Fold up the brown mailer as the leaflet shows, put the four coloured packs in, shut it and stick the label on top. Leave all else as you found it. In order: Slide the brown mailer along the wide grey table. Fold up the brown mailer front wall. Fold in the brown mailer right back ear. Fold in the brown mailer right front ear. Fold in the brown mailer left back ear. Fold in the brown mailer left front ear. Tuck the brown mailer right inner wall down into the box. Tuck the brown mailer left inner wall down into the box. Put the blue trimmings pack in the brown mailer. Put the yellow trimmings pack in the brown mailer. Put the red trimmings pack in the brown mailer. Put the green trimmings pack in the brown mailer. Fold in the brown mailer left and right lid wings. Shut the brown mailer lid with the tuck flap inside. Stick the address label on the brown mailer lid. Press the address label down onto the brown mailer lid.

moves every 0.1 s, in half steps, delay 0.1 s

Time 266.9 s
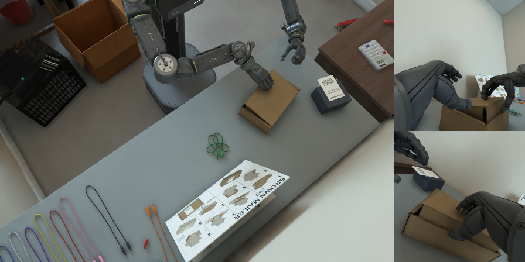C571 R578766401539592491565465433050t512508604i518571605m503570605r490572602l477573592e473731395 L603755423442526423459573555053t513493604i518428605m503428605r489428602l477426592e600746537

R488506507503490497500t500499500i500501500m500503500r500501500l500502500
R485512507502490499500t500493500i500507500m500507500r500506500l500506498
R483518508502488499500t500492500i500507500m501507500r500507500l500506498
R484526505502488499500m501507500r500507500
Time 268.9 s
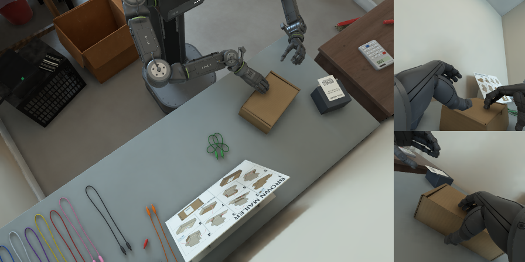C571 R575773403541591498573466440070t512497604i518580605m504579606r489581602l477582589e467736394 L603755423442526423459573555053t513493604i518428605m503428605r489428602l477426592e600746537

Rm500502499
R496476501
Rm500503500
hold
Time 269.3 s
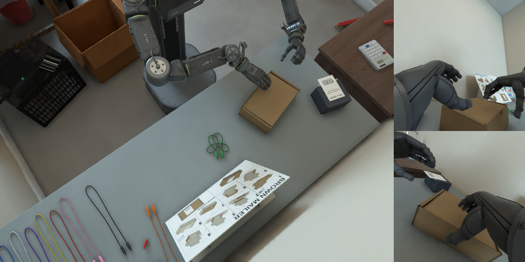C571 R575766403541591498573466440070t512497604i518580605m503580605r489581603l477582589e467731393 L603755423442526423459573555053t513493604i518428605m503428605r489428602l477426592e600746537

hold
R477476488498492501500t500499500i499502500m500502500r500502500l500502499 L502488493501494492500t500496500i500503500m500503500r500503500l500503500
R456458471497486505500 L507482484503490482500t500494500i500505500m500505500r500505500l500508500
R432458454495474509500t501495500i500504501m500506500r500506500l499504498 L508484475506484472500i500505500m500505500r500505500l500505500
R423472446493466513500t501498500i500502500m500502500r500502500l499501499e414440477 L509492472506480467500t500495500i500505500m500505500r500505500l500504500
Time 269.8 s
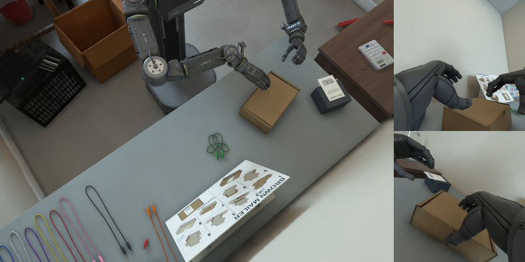C571 R572763401540592499575466443073t512497604i517582605m503582605r489583603l477583589e464728391 L604754422445528421461574554047t513491604i518431605m503431605r489430602l477430592e600745537

R418486443493460516500t500494499i500506499m500506500r500506499l499505497 L510500471507478464500t500496500i500505500m500505500r500505500l500504500
R417492441493460516500t500498500i500503500m500502500r500502499l500503499 L513504472507478464500t500496500i500505500m500505500r500505500
R415492440493458516500t500493497i500507497m500507498r500507498l499510494 L513504472508478462500t500496500i500505500m500504500r500504500l500504500
R415492440493460516500t500498499i500501500m500501500r500501500l500502499 L512506470508478462500t500496500m500504500r500504500l500503500
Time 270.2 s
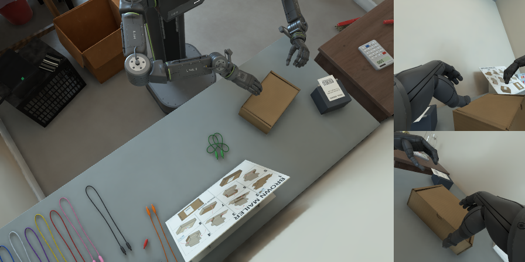C571 R557760390531595502589472465081t513491604i518588605m503588605r489588602l477586587e446716387 L608755416464543417471579554035t513485604i518437605m503438605r489437602l477436592e600746535

R415492440491460515500t500494497i500505497m500506497r500506498l500504497 L512506470508476462500t500498500m500501500r500502500
R415492440493460513500i500504498m500504498l500503498 L513506469507476464500t501490498i499506499m500504499r500502500l500502500
R417494441493458516500t500491495i500509494m500510494r500509495l500509493 L513508469507478464500t499500500i500501500m500501500
R417492441493456516500t500494497i500504498m500503498r500503498l499505496 L513508469508478465500t500494499i500504499m500503499r500502500
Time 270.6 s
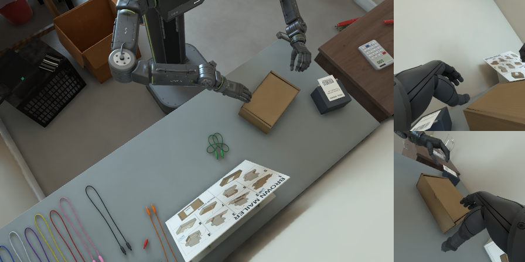C571 R543759380521598504597479488081t513485601i518593602m503594603r489594600l477591584e436713388 L611756410485552416481582554024t513478604i517443605m503441605r489440602l477439592e600749532

R418494443493456516500t500494497i500507496m500507496r500507496l500506495 L513508469507478464500t499502501i500499500m500501500r500501500
R418494446493456516500t500497498m500504498r500504497e480512504 L512508470508478465500t500497500i500502500
R418494446493456516500t498492494i500509493m500509493r500508494l499506494e487506503 L506504479506484475500t501492498i500504499m500502499
R420492449493458513500t500490492i500510492m500510492r501507494l498506493e496500501 Lt500501500i500499500m500499500
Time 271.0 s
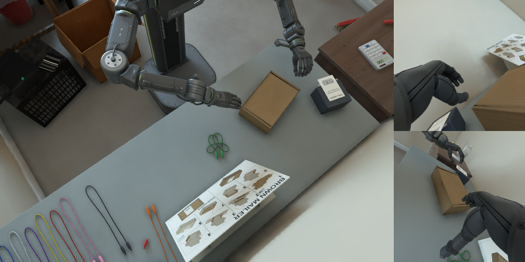C571 R531758370512599503599487510081t513479598i518600598m503601599r489601596l476598578e432715388 L614758406504557418490582556023t513478604i518443605m503443605r489441602l477439592e598752528

R443494464496470511500r500508493 L502500499
Rr500506495
Rt500499498 Lt500503501
Rl499503496
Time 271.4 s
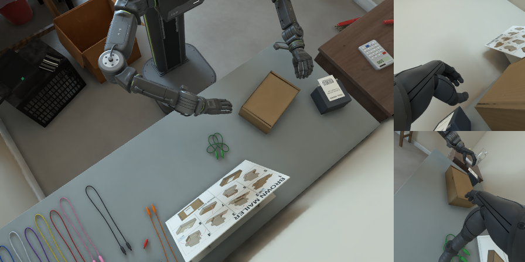C571 R520757363506600502596494529081t513469590i518610590m503610591r489610588l475602574e431715388 L615758404511558419492582557024t513478604i518442605m503442605r489441602l477439592e598754527

hold
hold
B503500505
Rl499503497 B510501519
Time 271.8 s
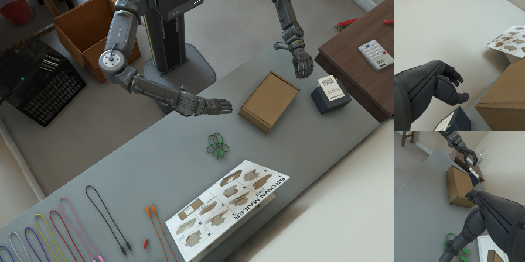C571 R520757363505600502595495529081t512469589i518610590m503611591r489611587l475603573e431715388 L615758404511558419492582557025t513480605i518442605m503442605r489441602l477439592e598754527

B520502537
B528503551
B531503556
B528503551
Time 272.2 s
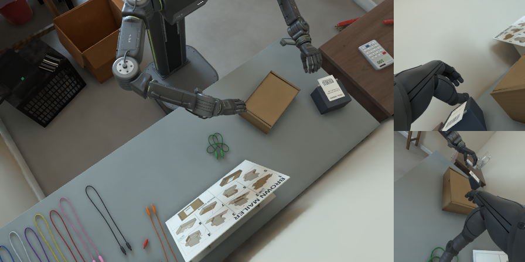C571 R543757362505600503591495540081t512469589i518610590m503611591r489611587l474605570e456715375 L632759414520558421486582556025t513480605i518442605m503442605r489441602l477439592e601754535

B521502538
B510501519
R491496505499500498500
hold
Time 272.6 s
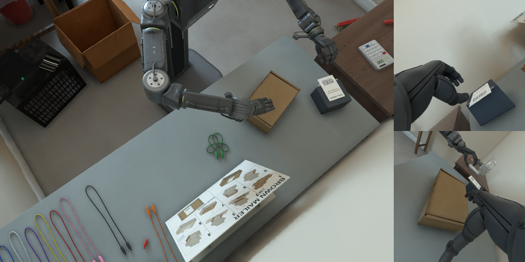C571 R562757363504600503587495549081t512469589i518610590m503611591r489611587l474605570e468715369 L646759423527558423480582554025t513480605i518442605m503442605r489441602l477439592e602753540

hold
hold
hold
L498498501
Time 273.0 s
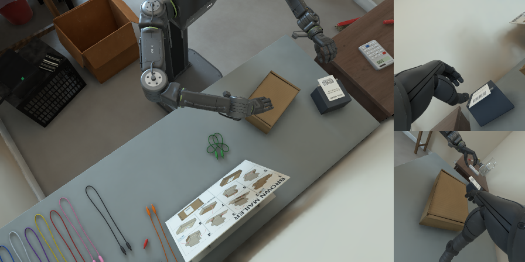C571 R561757363504600503587495548081t512469589i518610590m503611591r489611587l474605570e468715369 L645759423527558423481582554025t513480605i518442605m503442605r489441602l477439592e602754539

R497496503
hold
hold
hold
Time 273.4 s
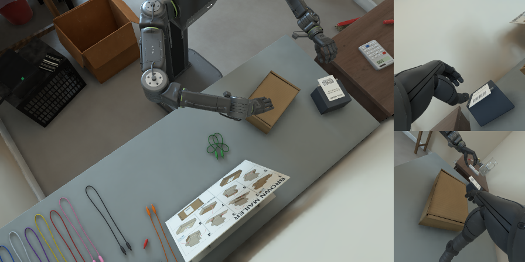C571 R561757364505600503587495548081t512469589i518610590m503611591r489611587l474605570e468715369 L644758423527558423481582554025t513480605i518442605m503442605r489441602l477439592e602753540

L505542483
L509580467
L515588449
L519566444
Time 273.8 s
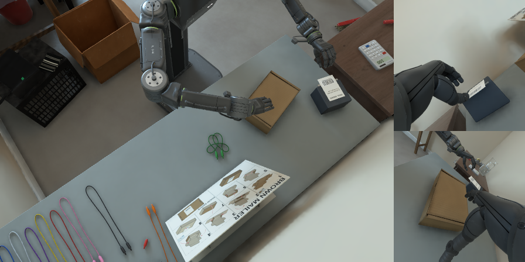C571 R561757363505600503587495548081t512469589i518610590m503611591r489611587l474605570e468715369 L646768419527558423481582554025t513480605i518442605m503442605r489441602l477439592e600759533

L518534442
L514512447
L510500464
hold
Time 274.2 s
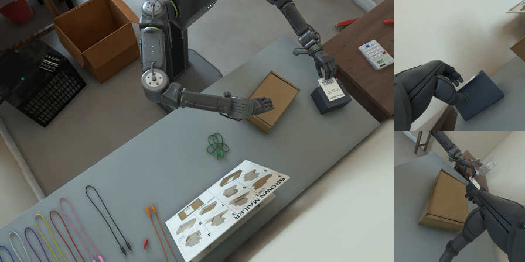C571 R561757363505600503587495548081t512469589i518610590m503611591r489611587l474605570e468715369 L649773410527557423481582554025t513480605i518442605m503442605r489441602l477439592e600761524

hold
Lt500497500i500501501m500502501r500503500l500502500
Li500499500m500499500l500504500
Lt501491498i500503499m500502499
L498500501t500499500i500501500m500501500
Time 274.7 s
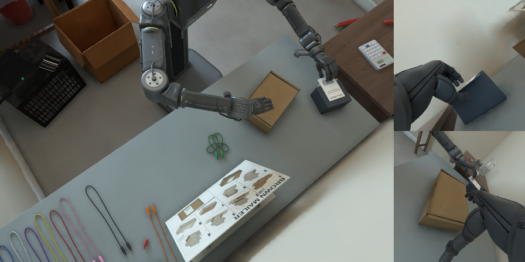C571 R561757363505600503587495548081t512469589i518610590m503611591r489611587l474605570e468715369 L650772409527558423481582554023t513478605i518442605m503442605r489444602l477441592e601760522

Lt500494499i500504500m500503500
Lt501490497i500506499m500504500
Lt500501500i500499500m500500501
Lt500498500i500501500m500501500r500503500l500503500
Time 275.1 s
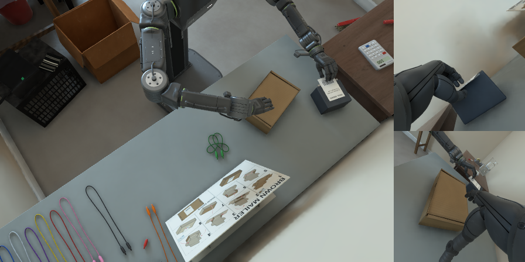C571 R561757363505600503587495548081t512469589i518610590m503611591r489611587l474605570e468715369 L650773409527558423481582554009t514468603i518448604m503446605r489444602l477443592e600760521

Lt499505502i500499501m500502500r500502500l500502500
Lt500501500m500502499r500503500l500502500
Lt500493498i500504499m500503499
Lt500501500i500501500m500499500
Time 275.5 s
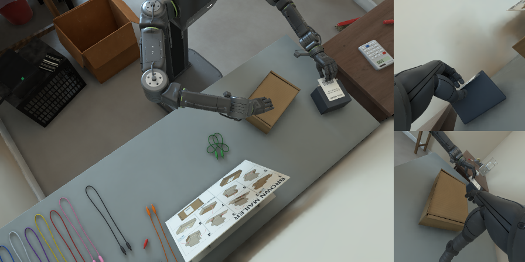C571 R561757363505600503587495548081t512469589i518610590m503611591r489611587l474605570e468715369 L650773409527558423481582554012t513472604i518446605m503447605r489447602l477445592e600760521

Lt500496499i500503499m500501500
Lt499504502i500500501m500501501r500502500l499502500
Lt500501502i500503501m500504501r500503500l499504500
Lt500502500i500499500m500500501l500503500
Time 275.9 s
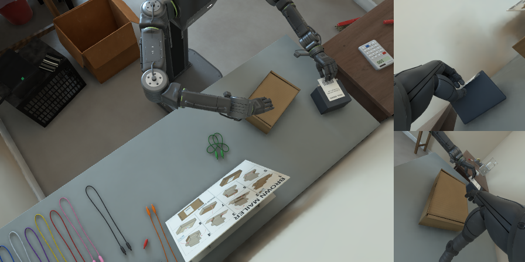C571 R561757363505600503587495548081t512469589i518610590m503611591r489611587l474605570e468715369 L650773409527558423481582554009t513471604i518449605m503449605r489449602l477447592e600760521

Lt501491497i500505498m500503499
Lt500495500i500505500m500505500r500504500l500505500
Lt500499501i500503501r500505500l500505500
Lt500503500i500499500m500501499r500504500
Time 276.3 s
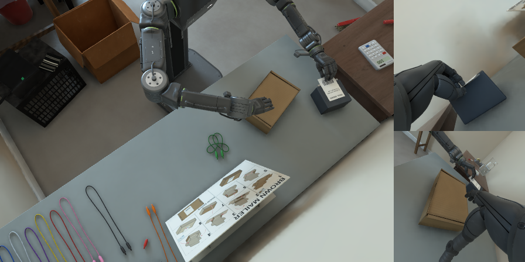C571 R561757363505600503587495548081t512469589i518610590m503611591r489611587l474605570e468715369 L650772409527558423481582554003t513467604i518452605m503451606r489452602l477451592e600760522

Lt501493497i500501498m500501498
Lt502486494i500504497m500502498r500502499
Lt501485494i499506497m500504498
Li499506498m501505498r501503499
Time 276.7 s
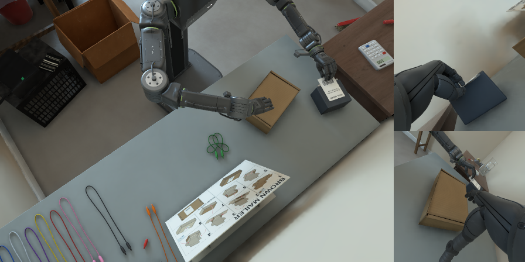C571 R561757364505600503587495548081t512469589i518610590m503611591r489611587l474605570e468715369 L649772409528557423481582554000t513464602i518453604m503451605r489454602l477454592e600760522

Lt501490496m501506498r501504498
L498498504
L496494511i500506498l500501500
L494490518i500507498m500506497
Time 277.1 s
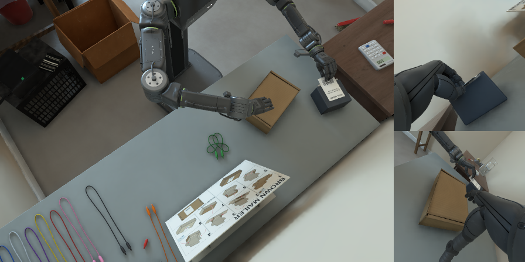C571 R561757363505600503587495548081t512469589i518610590m503611591r489611587l474605570e468715369 L649772409528557423481582554000t513464602i517453604m504452605r490454602l477454592e601760522

L492486522
L490472526
L490452526
L492436519t501490496i500508497m500504499r500502499l500501500
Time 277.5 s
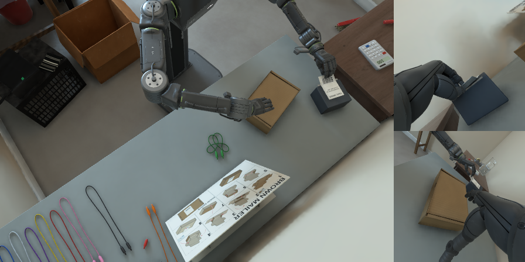C571 R561757363505600503587495548081t512469589i518610590m503611591r489611587l474605570e468715369 L649769412528558423481582554000t513463602i517454605m504455604r490456601l477455592e601760525

L496428511m500503500r500500501
L498422510r500499501
L496420511t501490496
L496418514m500504498r500501500l500501500
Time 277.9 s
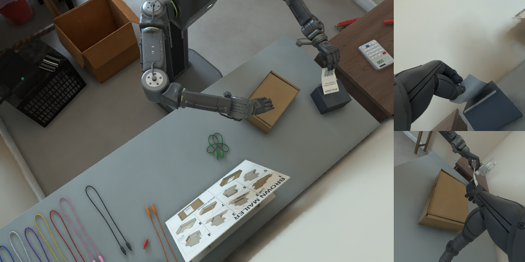C571 R561757363504600503587495548081t512469589i518610590m503611591r489611587l474605570e468715369 L648757414528558423480582554000t513463602i518454604m503455605r490456602l477456592e604753530

L494420515
L494434512500502500500
hold
L497482503
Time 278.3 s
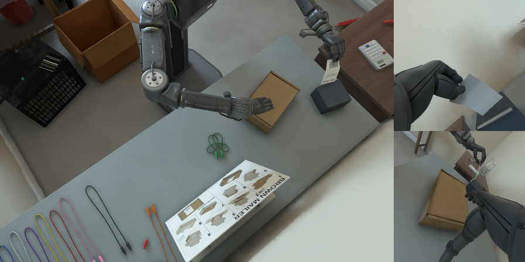C571 R561757363505600503587495548081t512469589i518610590m503611591r489611587l474605570e468715369 L647745416527558423481582554000t513463602i518454604m503455605r490457602l477456592e609743533

hold
hold
L498498501
R497500497498498501500 L492498499499498498500
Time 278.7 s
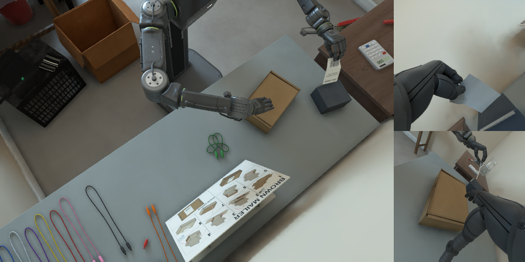C571 R561757363505600503587495548081t512469589i518610590m503611591r489611587l474605570e468715369 L647744416527558423481582554000t513463602i518454604m503455605r490457602l477456592e609742534

R494506474495492507500 L459500481500490497500
R491512448492486512500 L421504463501482494500
R488518428488480517500 L394504452501476492500e462590443
R488518425487478518500 L385504446499472493500e454592430
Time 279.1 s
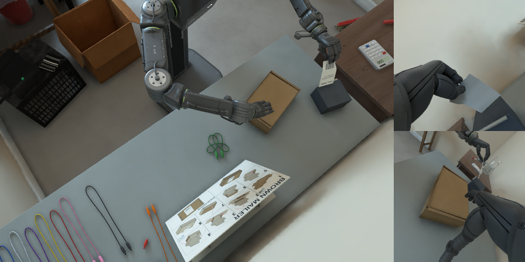C571 R560759356499600499584501554081t512469589i518610590m503611591r489611587l474605570e474716370 L637745411534557426479582554000t513463602i518454604m503455605r490457602l477456592e605752529

R490512446491484515500 L383502448498470491500
L383502448498470491500
R497500493 L382502449500472490500
L381502447501472492500e428558394
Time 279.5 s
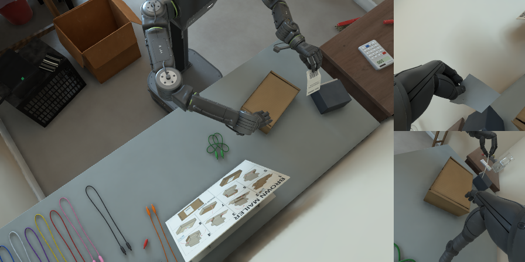C571 R559761349493600496580508560081t512469589i518610590m503611591r489611587l474605570e480715371 L621745403548555432475583550000t513463602i518454604m503455605r490457602l477456592e599763518

L381502444501472492500e423548392
L382504443499472493500e417536390
L382504443499472493500e411528392
L382504446500472490500e405518394
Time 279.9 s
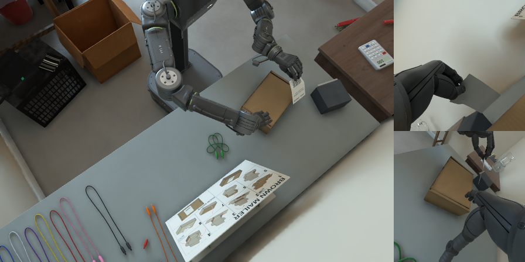C571 R559761349493600495580509560081t512469589i518610590m503611591r489611587l474605570e480715371 L602746393561553441471584545000t513463602i518454604m503455605r490457602l477456592e586772500

L381504447500472490500e403508398
L387502449501474492500e415492404
L420500464501482494500e445484431
L458498483
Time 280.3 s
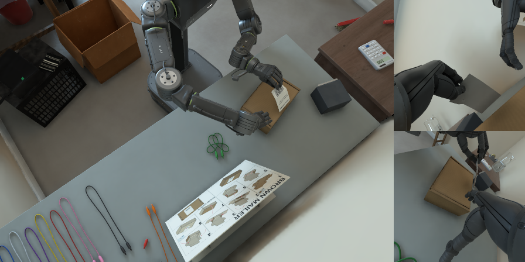C571 R558761349493600495580509560081t512469589i518610590m503611591r489611587l474605570e480715371 L583747384572550452468585541000t513463602i518454604m503455605r490457602l477456592e570774483

hold
hold
hold
hold
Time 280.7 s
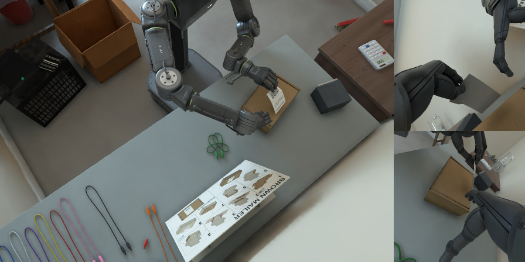C571 R559761349493600495580509560081t512469589i518610590m503611591r489611587l474605570e480715371 L580747382573549454468586540000t513463602i518454604m503455605r490457602l477456592e567772478

hold
L501498504
R499498506 L502498506
L503498507
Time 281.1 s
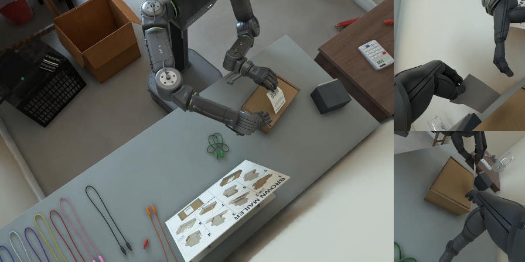C571 R559761349493600495580509560081t512469589i518610590m503611591r489611587l474605570e480715371 L580747382573550454468586540000t513463602i518454604m503455605r490457602l477456592e567772478

hold
hold
hold
R518508513 L500514500e508496501
R532516521 L500530500e509498505
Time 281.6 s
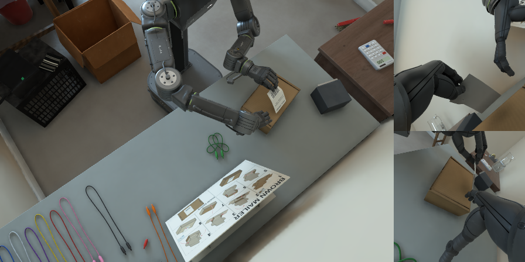C571 R558761349493600495580509560081t512469589i518610590m503611591r489611587l474605570e480715371 L580747383573550454468586540000t513463602i518454604m503455605r490457602l477456592e568773479

R532516521 L498540504e504506512
R518508513 L493540511e490518516
R505500506499502498500 L484538515e479524519
L481536518t500490496i499509497r500501499e474528521
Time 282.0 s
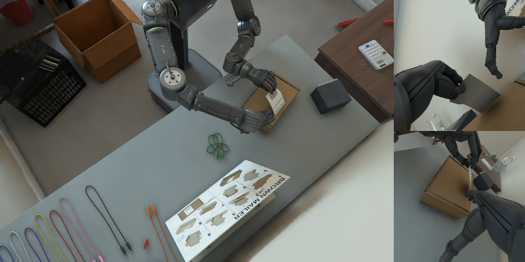C571 R563763352493600495580509560081t512469589i518610590m503611591r489611587l474605570e484716372 L580753383573550454468586540000t513463602i518454604m503455605r490457602l477456592e568774480

L479536519e475526523
L479538519e479524522
L481540518e476524522
L484542515e479522522
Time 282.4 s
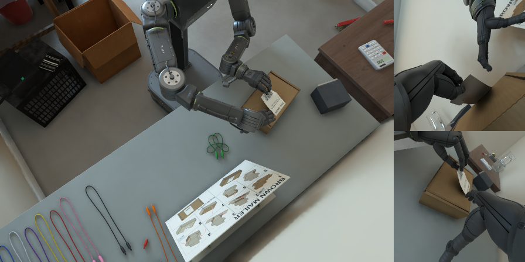C571 R563763352493600495580508559081t512469589i518610590m503611591r489611587l474605570e483716372 L576759385573550453468586540000t513463603i517455605m503455604r490458601l477456592e564778484

L486542514e481518521
R503500507 L489540512e479516519
R522504531 L492528509e483512514
R546510558 Lt501488495
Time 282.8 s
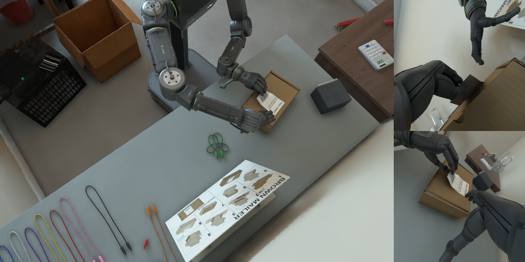C571 R563763352493600495580508559081t512469589i518610590m503611591r489611587l474605570e483716372 L574766387573549453468586540000t513463603i517455605m503455604r490458601l477456592e560781488

R561514576 L498504504
R563520578
R546526558500500500500
R526532536e522512508
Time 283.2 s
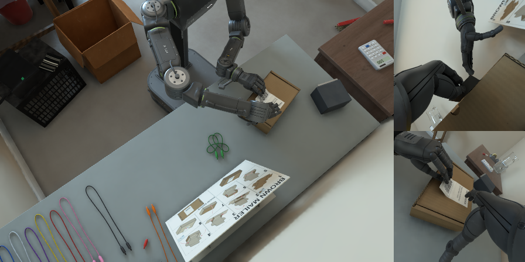C571 R573766364493600495580509559081t512469589i518610590m503611591r489611587l474605570e489718373 L574768388573550454468586540000t513463603i517455605m503455604r490457601l477456592e559782488

R511536517e512512506
R501536507
R500526503
Lt500491496i500507497m500502499
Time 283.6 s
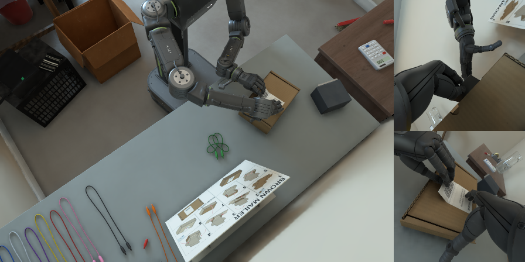C571 R575772366493600495580509559081t512469589i518610590m503611591r489611587l474605570e491719374 L573769388573550454468586540000t513463603i517455605m503455604r490457601l477456592e559783489

R500508503 L501494502499500498500t500497499i500502499m500501500r500501500
L502492499497500497500t500501500i500499500m500499500r500499500
Rm500499502 L502488499496500495500t500501500i500498500m500498500r500498500l500498500
L502488499495500497500t500499500i499500500m500500499r500499500l500499500
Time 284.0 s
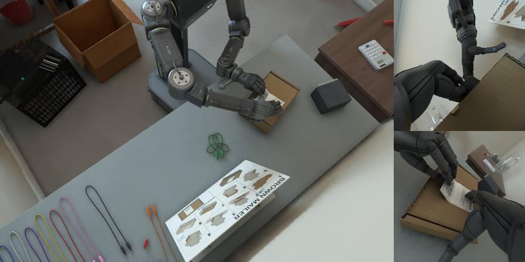C571 R575773366495600496580507559081t512469589i518610590m503611589r489611587l474605570e490720374 L574768388574549453468586540000t513464603i518454605m503455605r490457602l477456592e559782488

L502488499495500497500t500499499i500499500m500499500r500499500l500499500
L502488499495502497500t500501499i500498500m500497500r500498500l500497500
Rm500499503 L502488499496502495500t500509500i500491501m500491501r500492500l500492500
L503488500496500495500t501504500i500497501m500497501r500495500l500493500
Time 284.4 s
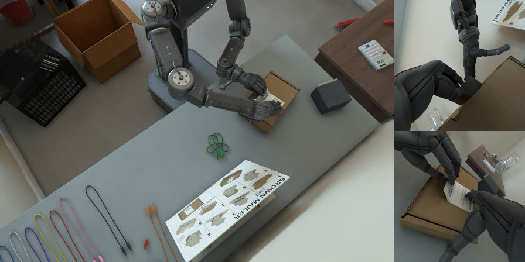C571 R575773366495600496580507559081t512469589i518610590m504611590r489611587l474605570e490720374 L574766387575545452471588537004t512469604i517452605m503452604r490454601l477454592e560782488

L503488500496500495500t501509500i500494500m500493501r500491501l499490500
L504488499496500495500i500498500m500498500r500495501l500494500
L504490499496500495500t500511500i500492500m500492500r500491501l500492500
R498504504 L504490499496500495500t500515499i500488500m500488500r500488500l500489500
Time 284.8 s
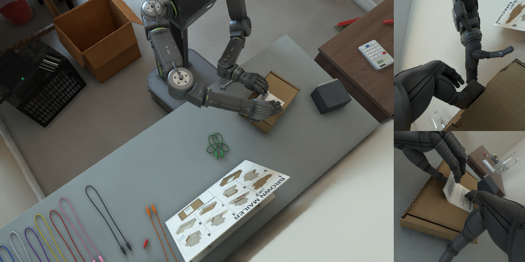C571 R575772366495600496580506559081t512469589i518610590m503611591r489611587l474605570e490720374 L574764386576542451473590536021t513479604i517446605m503446605r490445602l477443592e561781487

R493492508 Lt500517499i500488500m500488500r500488500l500488500
R486478514 Lt500515499
R472480525m501498502
R461490534m500499500 Lt499504500
